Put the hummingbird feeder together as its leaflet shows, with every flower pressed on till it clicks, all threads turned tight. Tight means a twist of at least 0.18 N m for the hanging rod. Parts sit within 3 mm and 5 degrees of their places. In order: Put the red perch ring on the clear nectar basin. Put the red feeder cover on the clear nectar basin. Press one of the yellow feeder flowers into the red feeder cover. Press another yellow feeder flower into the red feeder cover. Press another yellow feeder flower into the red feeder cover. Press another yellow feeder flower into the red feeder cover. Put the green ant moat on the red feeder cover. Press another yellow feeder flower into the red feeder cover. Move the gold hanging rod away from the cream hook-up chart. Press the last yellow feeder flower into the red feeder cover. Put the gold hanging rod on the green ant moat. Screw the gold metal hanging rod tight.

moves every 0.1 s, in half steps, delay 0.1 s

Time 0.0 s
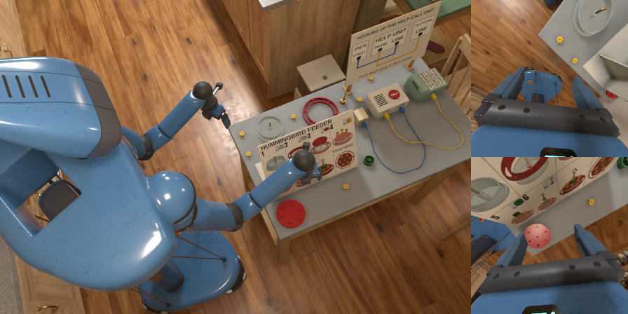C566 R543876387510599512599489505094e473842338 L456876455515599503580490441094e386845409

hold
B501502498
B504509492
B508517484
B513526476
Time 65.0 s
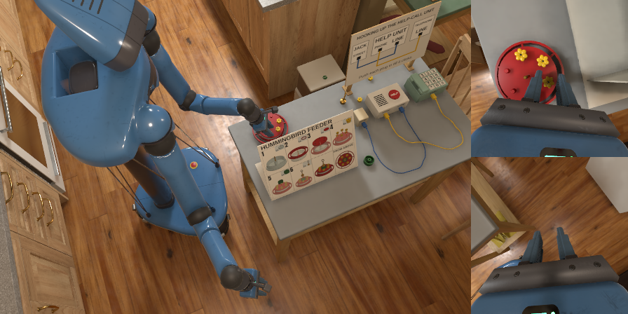C566 R500894286544590495490500401030e439877351 L512908459544590499497500400030e419887489

L500436532501494497500
L500450549499492496500
L499472547499492496500
L498490533
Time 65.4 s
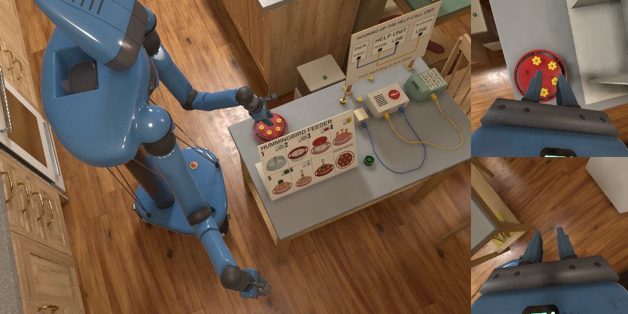C566 R500894286544590495490500401030e439877351 L512897467547588501502500400030e421887490

L500496517500498500500
hold
L500500500
hold
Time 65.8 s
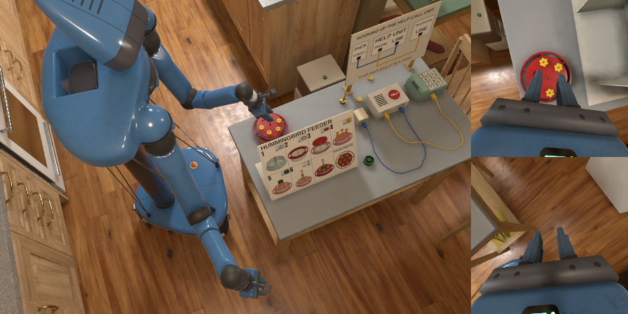C566 R500894286544590495490500401030e439877351 L512896469547588501503500400030e421887491

hold
B500498506
B499493515
B497488525
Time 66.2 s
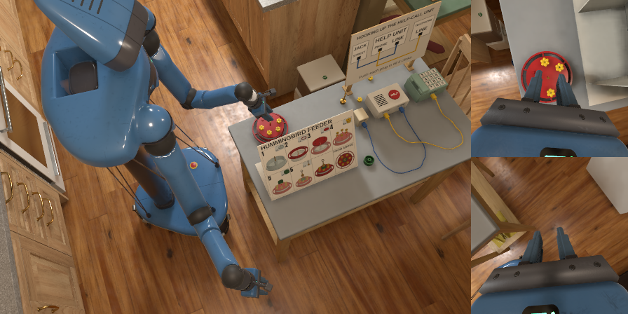C566 R505894288544590497493500400030e441877351 L511897472547588502506500400030e420887490

B497484535
B497481545
B496477554
B495474561
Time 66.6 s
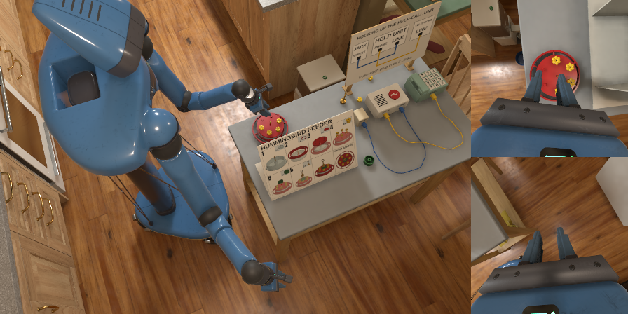C566 R528894298544590503508500400030e454877351 L506896481546588510521500402030e413887486

B495471566
B495469572
B495467575
B495466577
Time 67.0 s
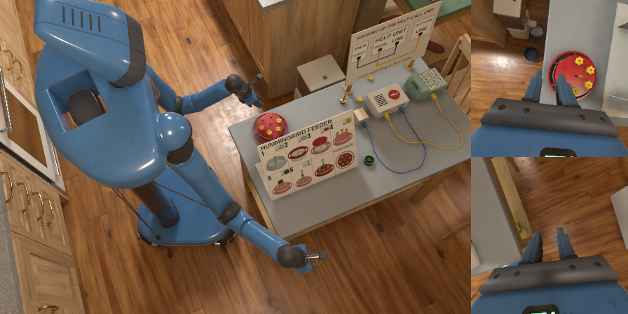C566 R554894316542590512527500404030e474877354 L497896491543588518539500408030e405887478

B496466577
B496467576
B495469573
B495471568
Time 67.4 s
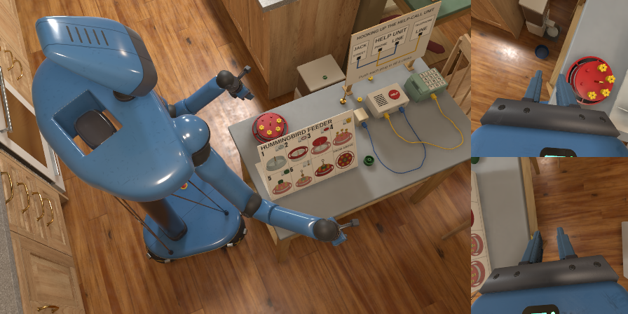C566 R581894345538590521549500413030e494877363 L485897502538588528560500420030e398887467

B496473563
B496475557
B496479548
B497483539
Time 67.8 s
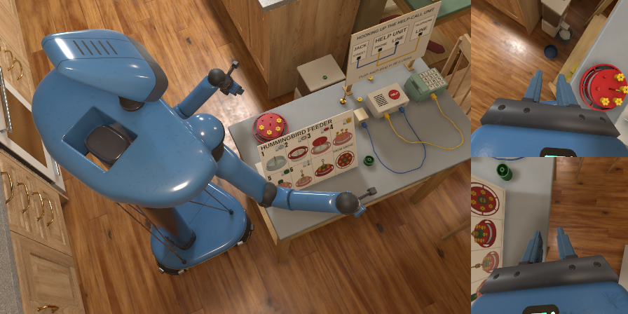C566 R597894370534590528563500423030e507877373 L474896508532588534573500432030e394887458

B498487530
B498492519
B499497508
hold
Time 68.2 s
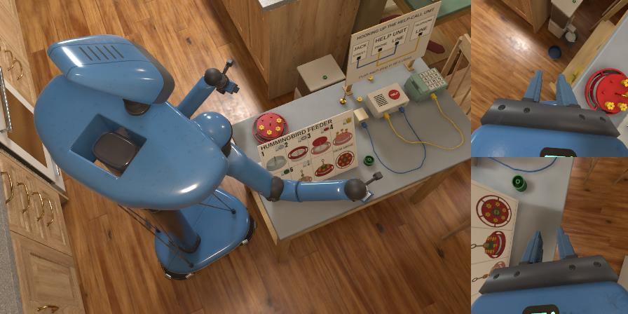C566 R601894380532590530568500427030e512877377 L470896510530588536577500437030e394887455

hold
hold
hold
R507502510498500501520 L490498502500496500500
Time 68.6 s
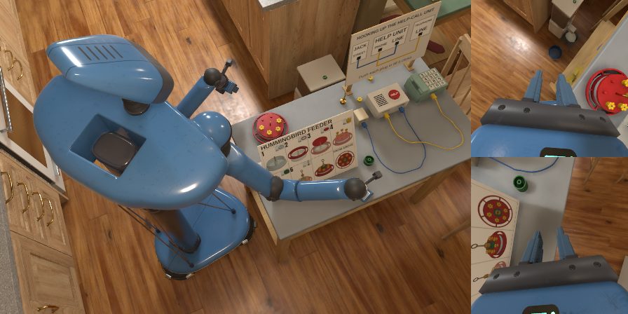C566 R601894380532590530568500427030e512877377 L470897510530588536577500437030e394887455

R512506524498498501500 L474496508502492499500
R522510546497496502500 L449496518502484499500
R531514566496494505500 L428494526503478501500
R540518579495494506500 L414492531504472499500
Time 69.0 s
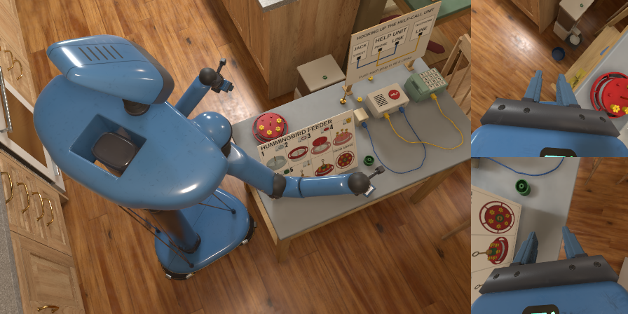C566 R606897390529591529570500429050e516874381 L459895513526588541584500446030e389889453

R544520584492494506500 L405492532504470499500
R543520587493494505500 L404490533504468499500
R543520587493494505500 L402490534504468499500
R545520586493494505500 L401490532504468499500
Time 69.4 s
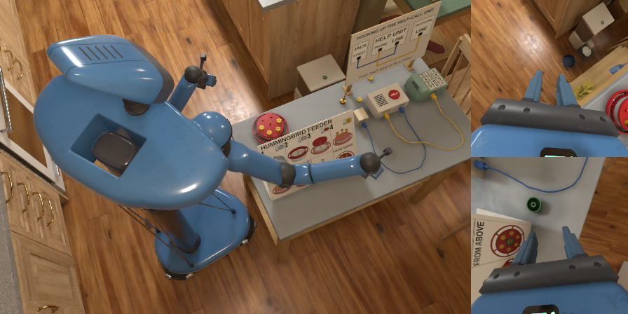C566 R617902411522594525574500433050e525867390 L435893522515586549595500470030e380891450

R545518586493492505500 L401490532504468499500
R538522576495494503500 L402490534504468499500
R528528561495496503500 L404490533504468499500
R515534539 L410490528506470501500
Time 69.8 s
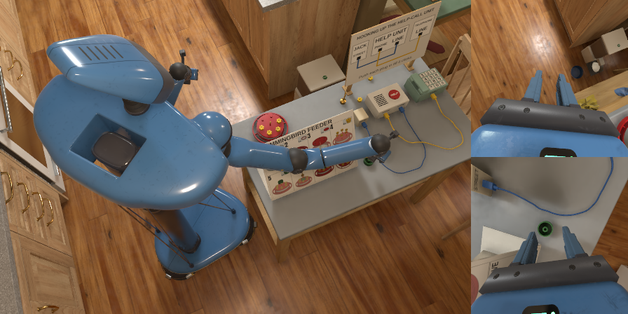C566 R624907426518596522577500436050e534855399 L416891528505584554600500491030e374892448

R504534519500498500500 L421492523504474502500
R499532506 L442494518503482501500
R497526499500500500500 L466496511502488499500
R496516498 L485498506
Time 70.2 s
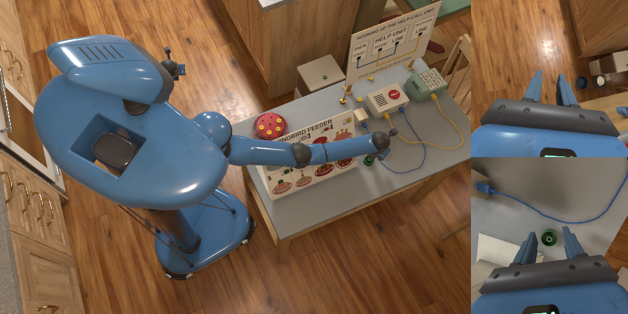C566 R624915428517596521577500437050e535853401 L403890532497583556600499506030e372892447

L496498501
L500498500501500502500
R500498500
L500500500
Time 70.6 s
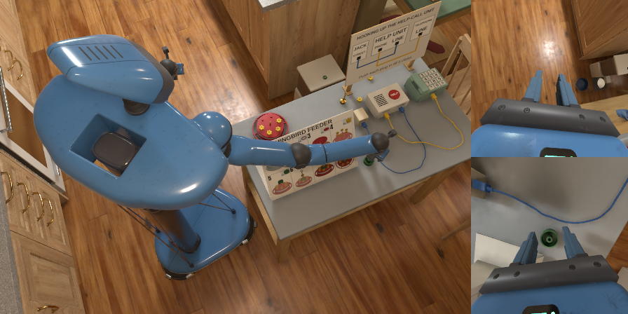C566 R624915428517596521577500437050e535853401 L403890532496583556600500506030e372892447

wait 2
R497506499
R496514498
R493522497
R492528496
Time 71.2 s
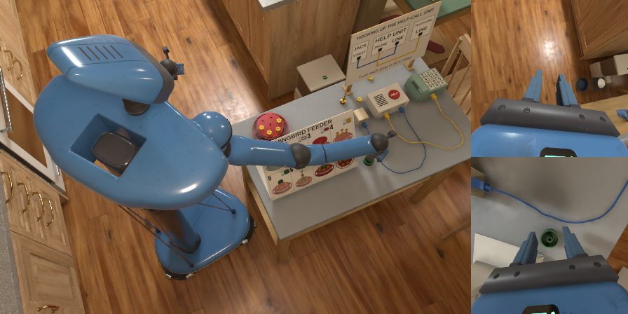C566 R623917428517596521577500437050e535854401 L403890532496583556600500506030e372892447

R493526497
R494518499
R497508499
hold
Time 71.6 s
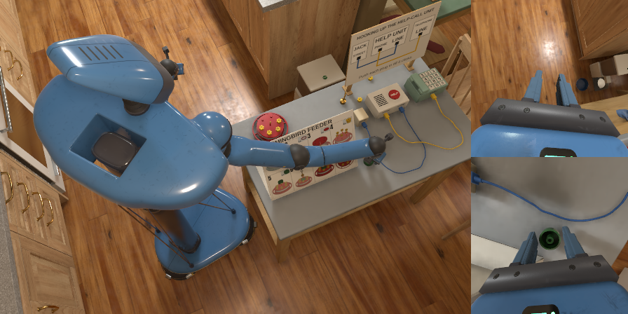C566 R622922427517596521577500437050e534855400 L403890532496583556600500506030e372892447

hold
R500498500500500500460
R500498500500500500460
R500500500500500500460
hold
R499500498500500500490
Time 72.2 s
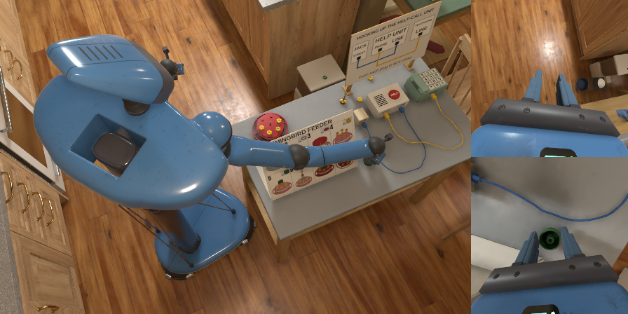C566 R622922427517596521577500437043e534855401 L403890532496583556600500506030e372892447

R500500500500500500490
R500500500500500500490
hold
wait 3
R503488501
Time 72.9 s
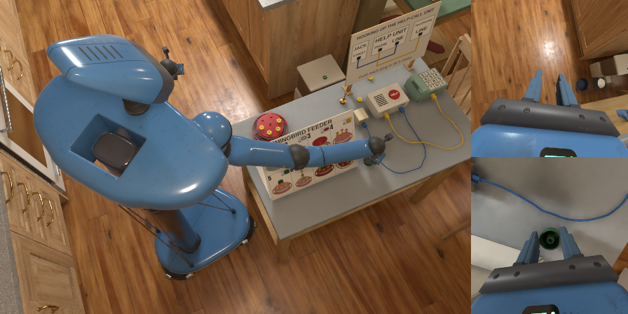C566 R622922427517596521577500437043e534855400 L403890532496583556600500506030e372892447

R506476501
R509466503
R507462503
R503460493
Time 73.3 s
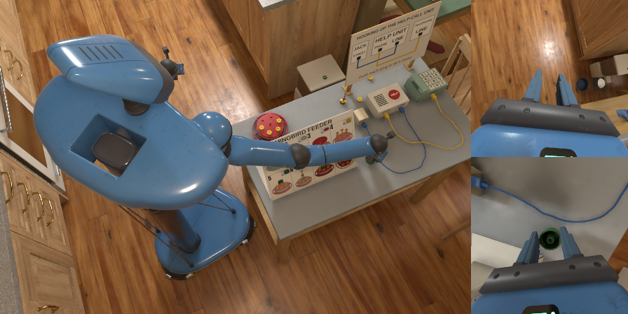C566 R623915428517596521577500437043e535854401 L403890532496583556600500506030e372892447

R494462480
R476472456500502500500
R462480434
R453482418500502500500
